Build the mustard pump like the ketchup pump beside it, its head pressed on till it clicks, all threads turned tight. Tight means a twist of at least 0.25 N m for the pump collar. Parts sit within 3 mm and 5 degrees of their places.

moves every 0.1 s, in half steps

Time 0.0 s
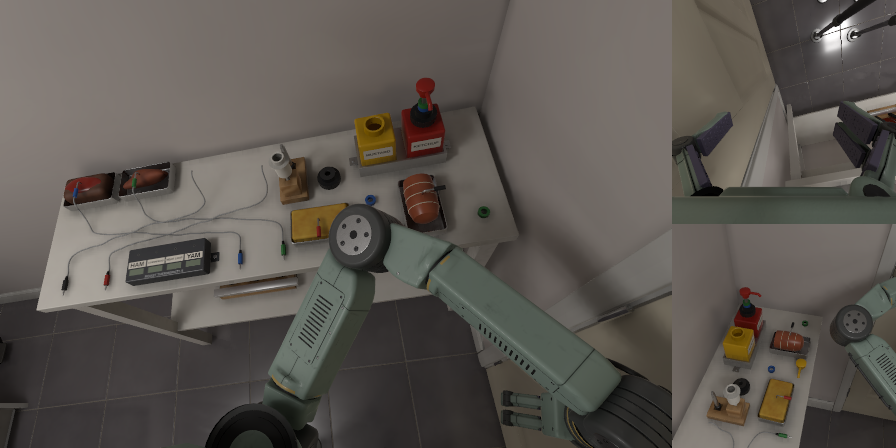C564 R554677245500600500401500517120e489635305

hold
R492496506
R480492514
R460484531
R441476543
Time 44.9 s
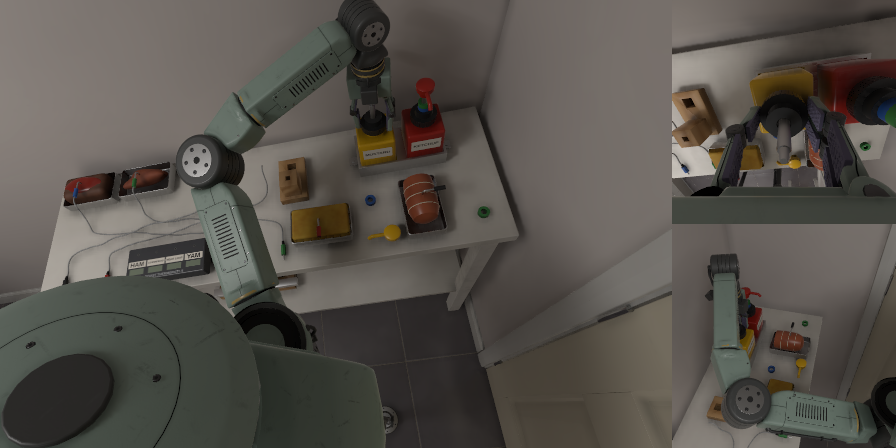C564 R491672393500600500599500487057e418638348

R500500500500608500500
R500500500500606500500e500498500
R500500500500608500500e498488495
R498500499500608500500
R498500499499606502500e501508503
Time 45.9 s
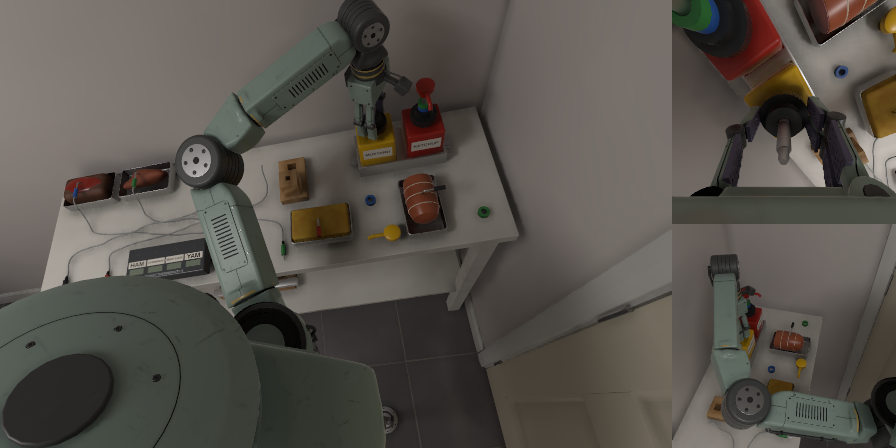C564 R491673393500600500446500416057e418638348

R498500499500606500500
R500502500499604502500e504498501
R500502500499604502500e501488496
R500500500499606502500
R500500500499608502500e501496498
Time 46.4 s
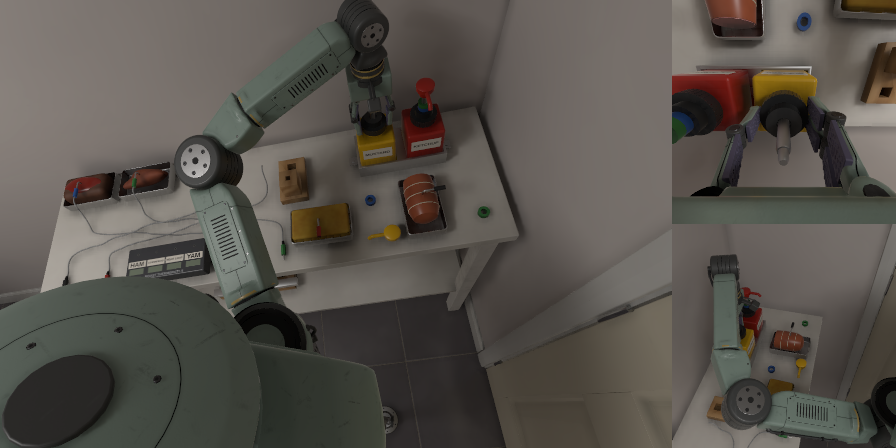C564 R491673393500600500400500499057e418639348

R500500500500608500500
R500502500500600500500e499506502
R500500500499574502500
R500500500500544500510
R500500500500518500500
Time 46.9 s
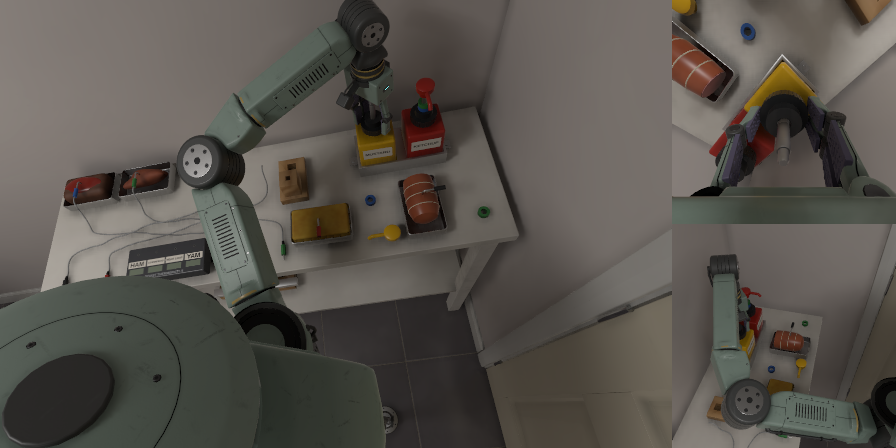C564 R491673393500600500427500569057e418640348

hold
R500500500502500501500
R500500500502492501500
R500500500500456500500
R500500500500414500500
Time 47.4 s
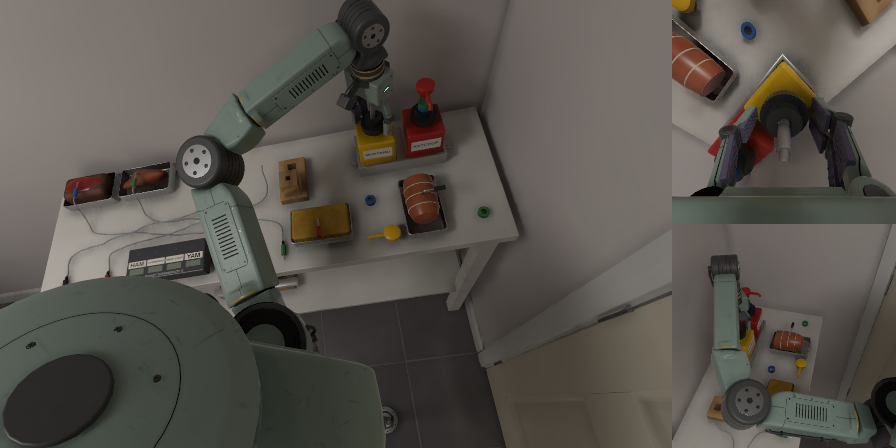C564 R491673393500600500420500560067e418639348

R500500500500394500500
R500500500500392500500
R500500500500392500500
R500500500501394498500
R500500500501392498500
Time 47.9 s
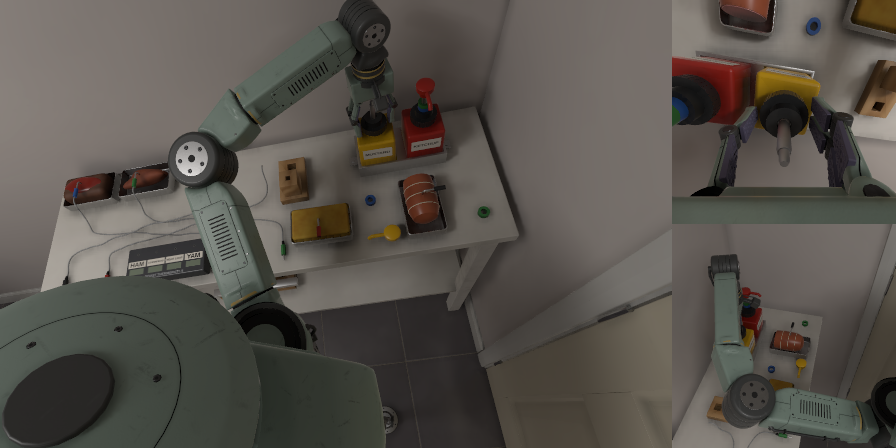C564 R491673393500600500407500464067e417633345

R500500500500392500500
R500500500500394500500
R500500500500392500500e499494496
R498500499500392500500
R500500500500392500500e499506502
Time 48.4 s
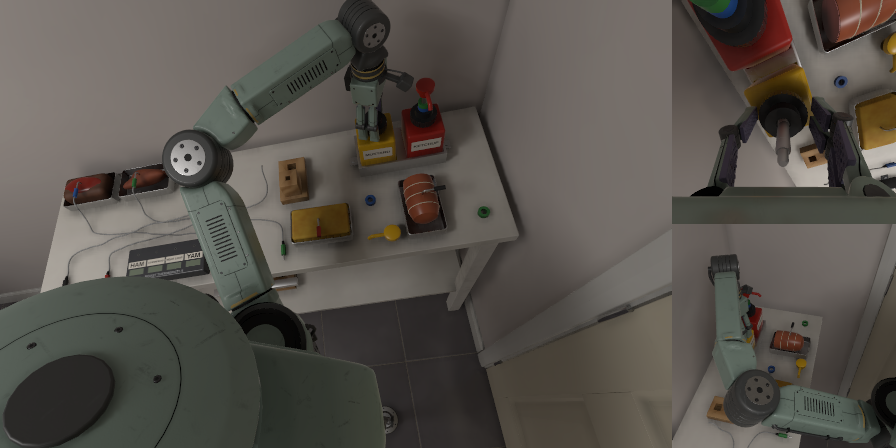C564 R491673393500600500480500402067e418629343

R500498500500390500500
R500500500501392498500e499502502
R500500500502392501500e497506503
R500500500500392500500e499502502
R500500500500394500500e499504502
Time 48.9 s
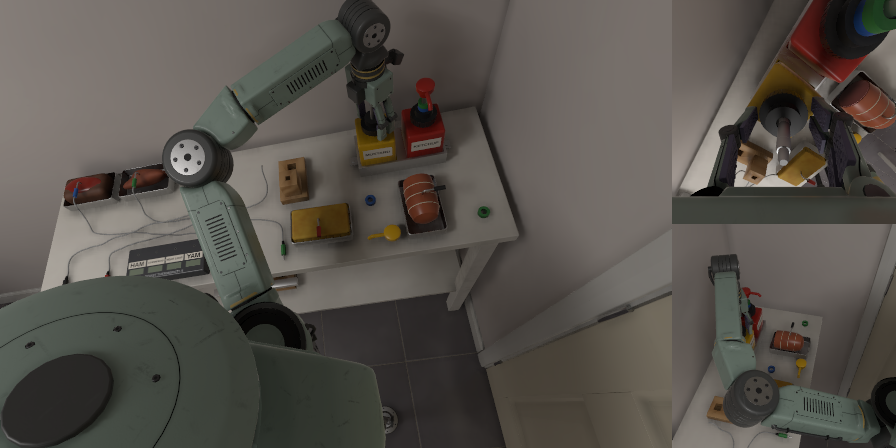C564 R491673393500600500573500432067e417629344

R500500500500392500500
R500500500500392500500e501498498
R500500500500392500500e500502500
R500500500500392500500e501498498
R500500500500392500500e499502502
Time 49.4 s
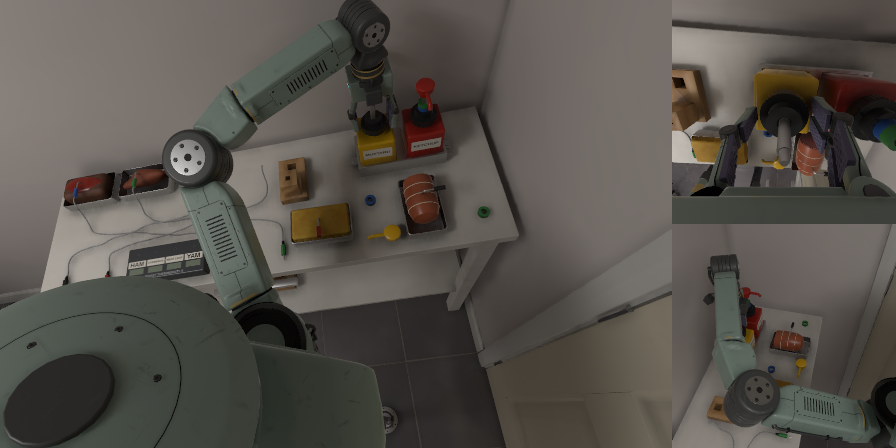C564 R491673393500600500596500527067e418629343

R500500500500392500500
R500500500500392500500e499504502
R500500500502392501500e500504500
R500500500500392500500
R500500500500394500500e501480490
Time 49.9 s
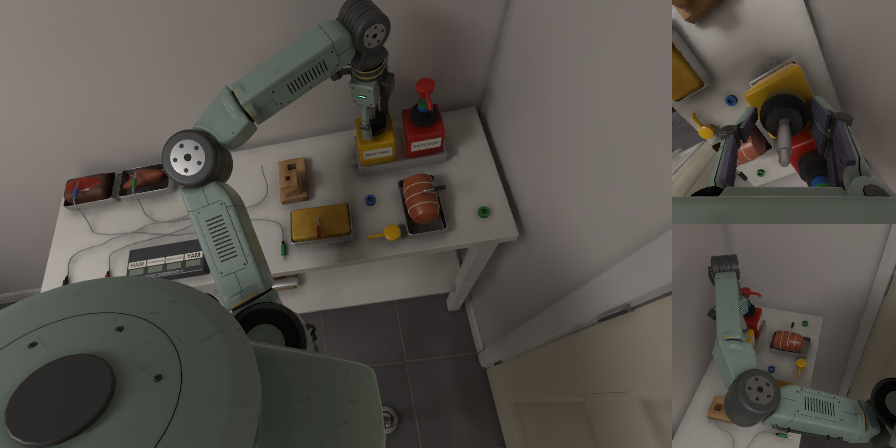C564 R491673393500600500528500596067e418628343

R500498500500400500500e498498499
R500500500500438500500
R500502500500478500500
R500500500
R500500500500500500485
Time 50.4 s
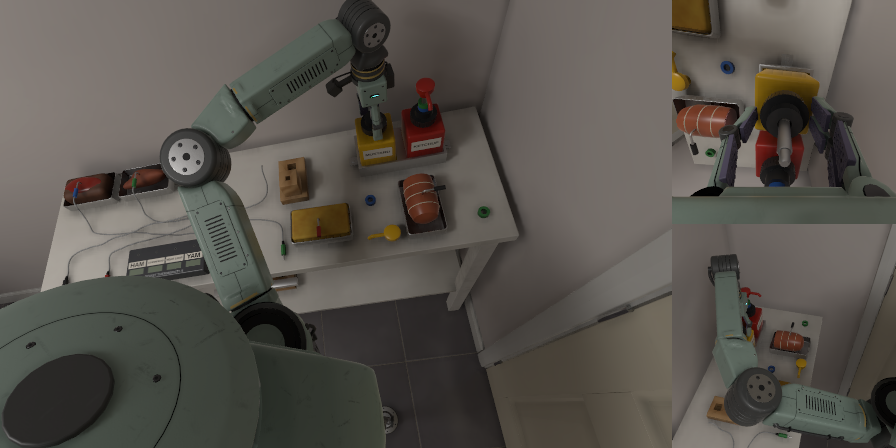C564 R491673393500600500480500598067e418627343

hold
hold
hold
hold
hold
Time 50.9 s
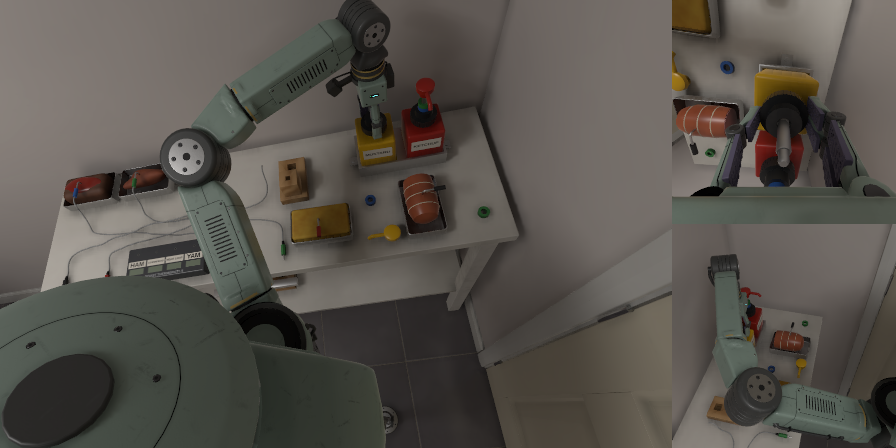C564 R491673393499600500480500598057e418627343

hold
hold
R500500500500546500500
R500500500500592500500
R500500500500608500500e497534516
R500500500500610500500
